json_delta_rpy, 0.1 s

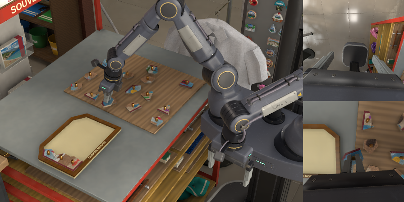R 271 -600 85, 5 -25 -97, -98 -22 0, 10. L 441 66 236, 0 0 -100, 0 -100 0, 110. Base. Camera 1308 476 1281, -60 -49 -63, -62 78 -1

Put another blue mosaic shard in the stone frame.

{"right": {"position": {"x": 23.9, "y": -3.5, "z": 0.6}, "rotation": {"roll": 0.0, "pitch": 0.1, "yaw": -1.8}, "grip": 0.00}}
